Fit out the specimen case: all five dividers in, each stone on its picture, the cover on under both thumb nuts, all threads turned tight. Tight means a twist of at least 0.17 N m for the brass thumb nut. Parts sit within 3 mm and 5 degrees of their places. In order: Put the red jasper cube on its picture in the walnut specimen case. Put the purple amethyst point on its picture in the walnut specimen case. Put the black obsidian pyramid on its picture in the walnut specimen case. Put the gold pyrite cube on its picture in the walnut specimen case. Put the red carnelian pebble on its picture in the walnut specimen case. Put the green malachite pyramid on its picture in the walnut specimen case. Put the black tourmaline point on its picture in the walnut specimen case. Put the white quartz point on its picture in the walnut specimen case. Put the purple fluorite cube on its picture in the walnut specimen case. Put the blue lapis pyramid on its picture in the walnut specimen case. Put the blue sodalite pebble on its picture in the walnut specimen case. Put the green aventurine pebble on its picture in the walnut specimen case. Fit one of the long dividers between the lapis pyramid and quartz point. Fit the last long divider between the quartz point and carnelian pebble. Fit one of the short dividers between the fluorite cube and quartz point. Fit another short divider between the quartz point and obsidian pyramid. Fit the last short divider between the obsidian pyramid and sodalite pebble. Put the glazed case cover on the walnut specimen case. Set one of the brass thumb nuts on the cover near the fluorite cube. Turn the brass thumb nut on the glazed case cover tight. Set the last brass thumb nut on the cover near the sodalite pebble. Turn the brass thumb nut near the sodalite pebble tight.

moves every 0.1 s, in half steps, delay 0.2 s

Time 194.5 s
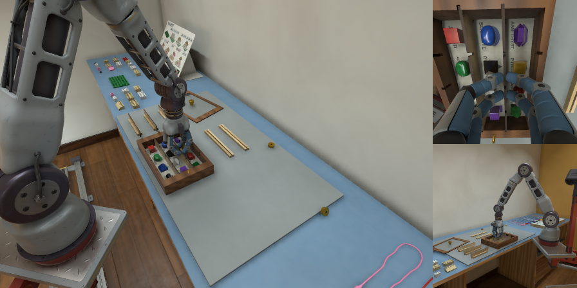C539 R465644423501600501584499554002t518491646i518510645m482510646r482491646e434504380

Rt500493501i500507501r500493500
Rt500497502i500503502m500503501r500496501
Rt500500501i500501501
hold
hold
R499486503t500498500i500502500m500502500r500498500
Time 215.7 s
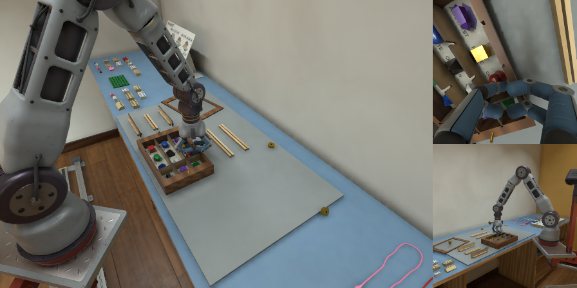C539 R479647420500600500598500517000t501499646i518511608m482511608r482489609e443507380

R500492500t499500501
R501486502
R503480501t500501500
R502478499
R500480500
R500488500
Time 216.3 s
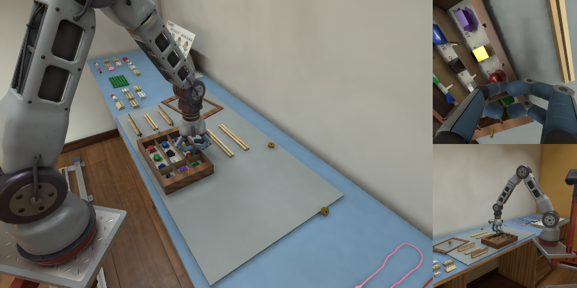C539 R480643420500600500598500517000t500500647i518511608m482511608r482489609e441505378

R500496500
hold
hold
hold
R500486500
R500470500
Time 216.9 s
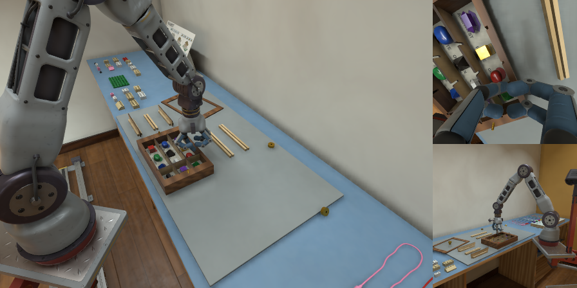C539 R480642420500600500598500517000t500500647i518511608m482511608r482489609e440505377

R500454500
R500448500
R500448500
R500456500
R500472500
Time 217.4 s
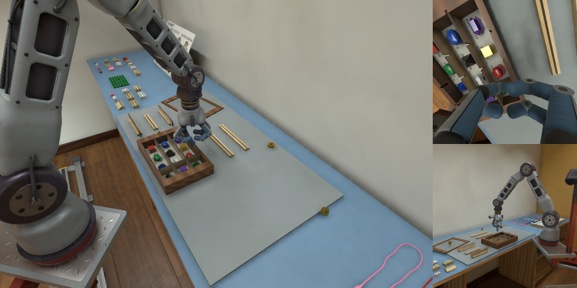C539 R480630420500600500598500517000t500500647i518511608m482511608r482489609e435500371

hold
hold
hold
Rt501496502i500501504m500501504r500499504
Rt505479506i500509521m500510521r500491521
Rt508456507i500533537m500534537r500467537
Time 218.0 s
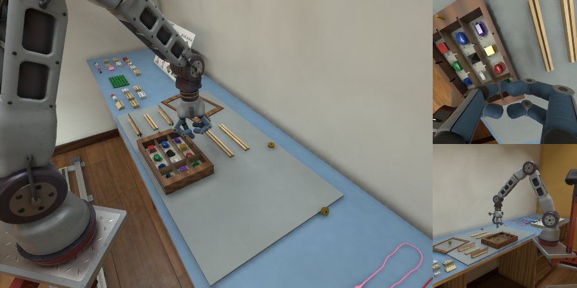C539 R480627420500600500598500517000t501498648i518512610m482511611r482488611e433499370

Rt513440500i500550533m500550533r500450533
Rt511452496i500552517m500552517r500448517
Rt507468493i500534503
Rt506485495m500516498r500484498
Ri500505499m500505499
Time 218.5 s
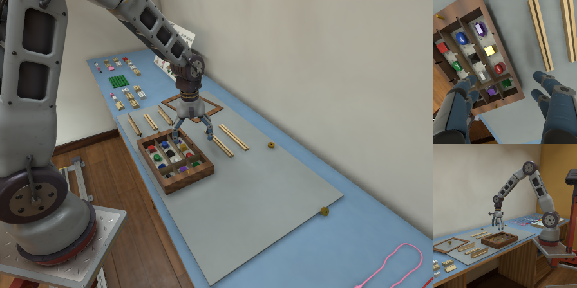C539 R480627420500600500598500517125t515430649i518571647m482571647r482429648e433499370

hold
Rt500503500i500496500m500497500r500503500
Rt500507500i500493500m500492500r500507500
Rt500510500i500490500m500489500r500510500
Rt500511500i500490500m500489500r500510500
Rt500509500i500496500m500496500r500505500
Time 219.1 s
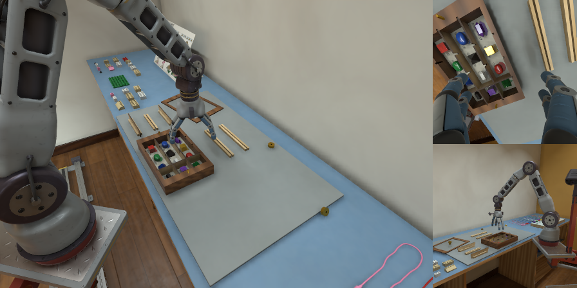C539 R480627420500600500598500517117t518433647i518566647m482566647r482433647e433499370

Ri500496500m500496500r500504500
Rt500498500i500497500r500503500
Rt500499500
Ri500501500m500501500r500499500
Rt500506501i500491501m500490501r500509501
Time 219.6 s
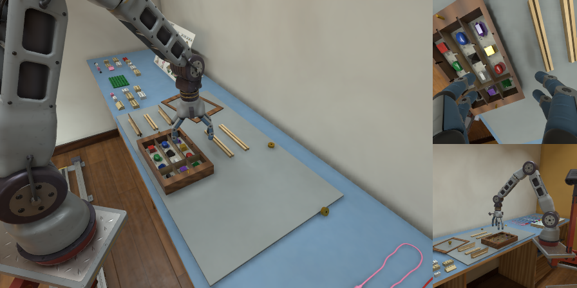C539 R480627420500600500598500517103t518440647i518559647m482559647r482441647e433499370

Rt500500499i500499500m500499500r500500499
Rt500503500i500496500m500496500r500504500
Rt500499499i500503499m500504499r500497499
hold
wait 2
R493502511t500503500i500498500m500498500r500502500
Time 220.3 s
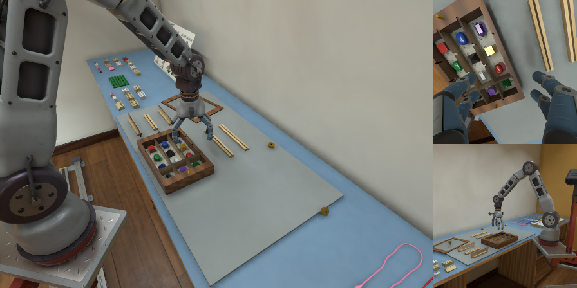C539 R480627420500600500598500517099t518442646i518557647m482558647r482442647e433499370

R485504526500498500500t500507500i500495500m500494500r500506500
R477508545500496500500t500510500i500491500m500491500r500509500
R467512563500494500500t500510500i500489500m500489500r500511500
R458516576500490500500t500507500i500489500m500489500r500511500
R454516585501486502500t500505500i500489500m500489500r500511500
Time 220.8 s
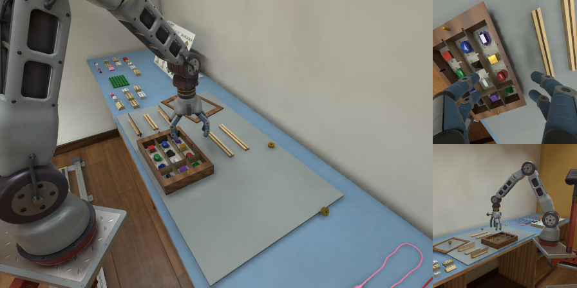C539 R475628429500600500598500520081t518452646i518549647m482550646r482451646e432501375

R452516589501486502500t500504500i500488500m500488500r500512500
R452516589500486500500t500505500i500488500m500488500r500512500
R451516587500484500500t500507500i500488500m500488500r500512500
R453518586501484502500t500508500i500489500m500489500r500511500
R454516588501484502500t500510500i500495500m500495500r500505500
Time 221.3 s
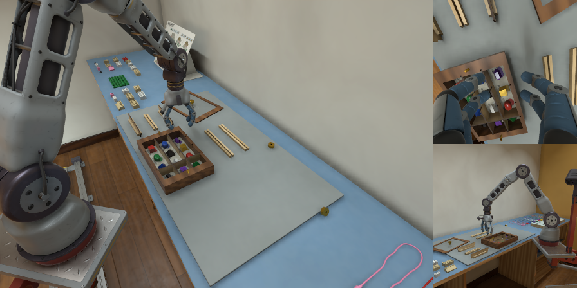C539 R462632453500600499594500533056t518460646i518532647m482533647r482468647e429508390

R452516589500484500500t500511500i500496500m500496500r500504500
R452516589500486500500t500502500i500495499m500495499r500505499
R452516589503486501500t500510497i500480494m500480494r500520494
R454518588503486501500t500502500i500499500m500499500r500501500
R453518586500486500500t500503500i500499500m500499500r500501500
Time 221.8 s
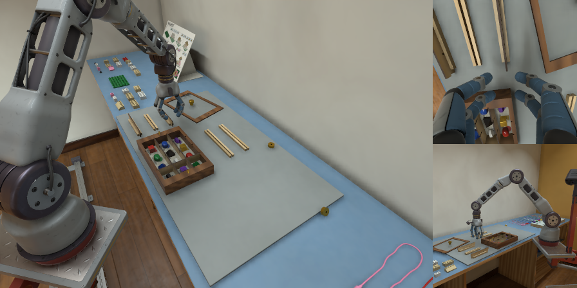C539 R447637479500600500588500547026t518474645i518517644m482517644r482483644e425518405

R457518579500490500500i500510503m500510503r500490503
R463516568501494502500
R474514549501496502500t500501501m500504501
R484514531
R492508514
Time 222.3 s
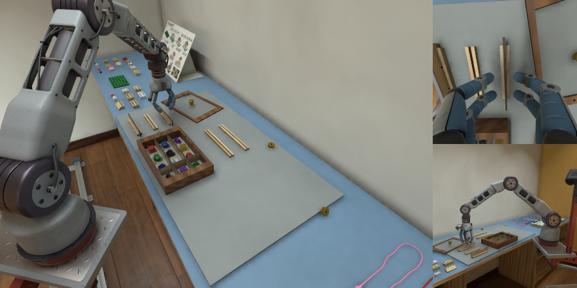C539 R437642497499600499584501553034t518475647i518525647m482525647r482475647e420530418

hold
hold
hold
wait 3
R498508501t500504500i500496500m500497500r500503500
R498518501502500499500t500506500i500495500m500495500r500505500
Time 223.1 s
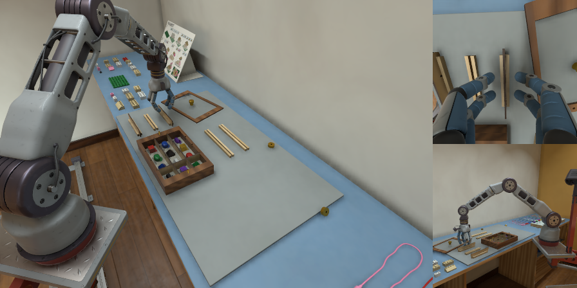C539 R437642498499600500585501553033t518475647i518525647m482525647r482475647e420532419

R498524501t500506500i500495500r500505500
R498522501t500506500i500495500m500495500r500505500
R498516501t500506500i500495500m500495500r500505500
R500508500t500506500i500495500m500495500r500505500
R500504500t500506500i500495500m500495500r500505500
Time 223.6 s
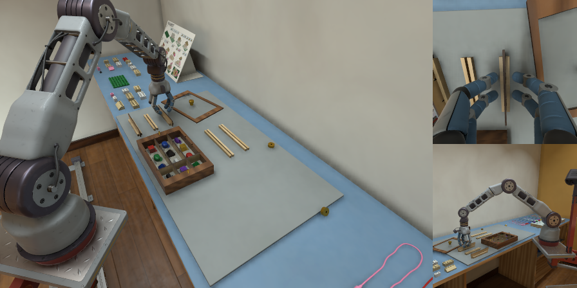C539 R436647498500600500585500553020t518483647i518519647m482519647r482481647e420534421

Rt500506500i500495500m500495500r500505500
Rt500506500i500495500m500495500r500505500
Rt500506500i500495500m500495500r500505500
Ri500495500m500495500r500505500
Rt500501500i500494500m500498500r500505500
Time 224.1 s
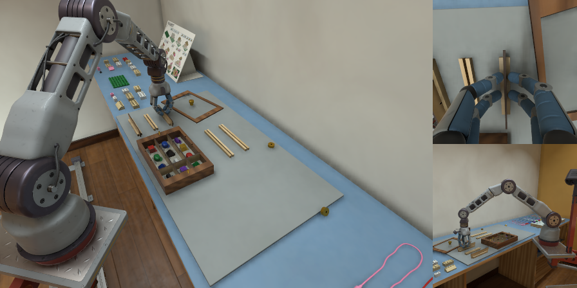C539 R436648498500600500585500553003t518492647i518512647m482512647r482488647e420534421

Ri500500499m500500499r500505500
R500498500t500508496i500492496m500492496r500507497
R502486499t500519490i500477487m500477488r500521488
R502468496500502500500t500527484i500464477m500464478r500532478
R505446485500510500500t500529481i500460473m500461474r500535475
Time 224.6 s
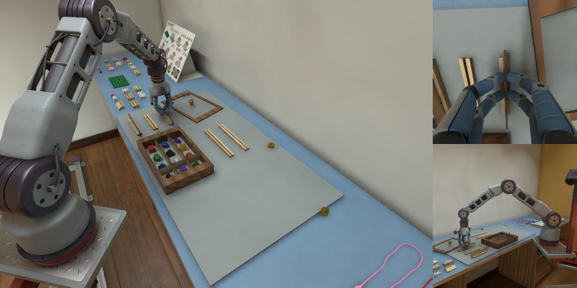C539 R436647498500600500584500554000t518495647i518509646m482509646r482494646e420533420

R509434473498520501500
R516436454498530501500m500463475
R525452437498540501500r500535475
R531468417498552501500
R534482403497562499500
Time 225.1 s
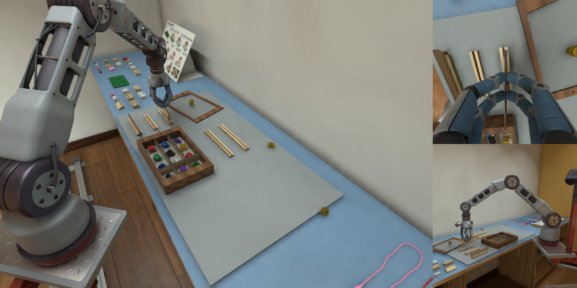C539 R440632489499600500594501534000t519496646i518509646m482508645r482494645e420521410

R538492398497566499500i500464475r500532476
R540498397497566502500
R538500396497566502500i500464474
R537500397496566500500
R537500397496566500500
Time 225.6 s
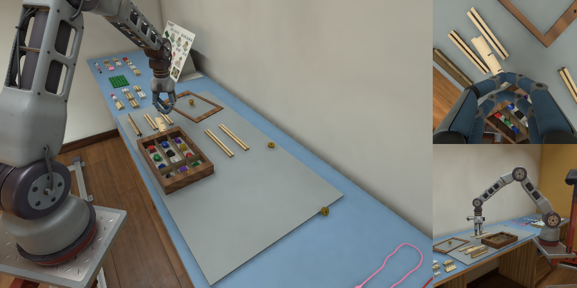C539 R450630462497600500597502474000t519498646i518507645m482505645r482496644e424508393

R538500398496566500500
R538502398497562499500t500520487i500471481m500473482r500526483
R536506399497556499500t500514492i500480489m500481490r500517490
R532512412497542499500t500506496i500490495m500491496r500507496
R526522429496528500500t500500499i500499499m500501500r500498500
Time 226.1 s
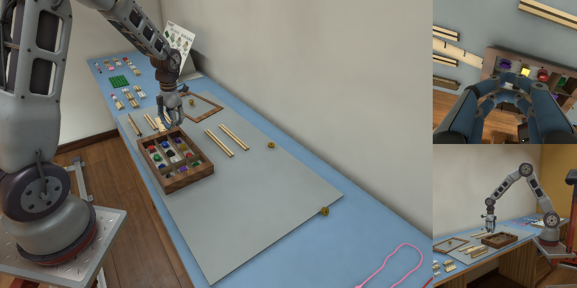C539 R459630437496600499569502428000t519497646i518507645m482505645r482496645e428500378

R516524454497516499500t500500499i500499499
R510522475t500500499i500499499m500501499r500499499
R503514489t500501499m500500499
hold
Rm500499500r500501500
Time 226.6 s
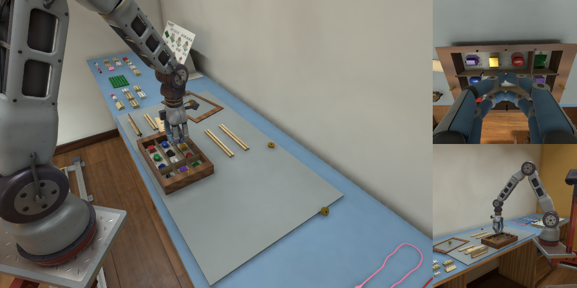C539 R465635422496600499554501416000t519494646i518508645m482507645r482493645e431500375

Rt500496501i500505502m500505502r500494502
Rt500499501i500501502m500502502r500498502
Rm500500502r500499502
Ri500497500
Rt500501500i500496500m500496500r500503500
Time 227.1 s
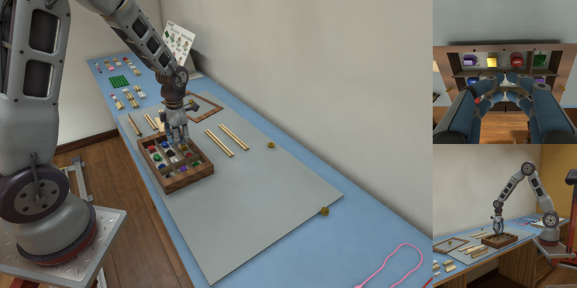C539 R465635422496600498555501416001t519493646i518510647m482510647r482490646e431500375

R500500500500502500500t500501500i500496500m500496500r500504500
Rt500504498i500493497m500492497r500507497
Rt500515492i500477487m500478487r500522488
Rt500525484i500465475m500465475r500534476
R501498502500494500500t500522487i500469479m500469479r500530480
R501496502500470500500t500511492i500481487m500481487r500519488
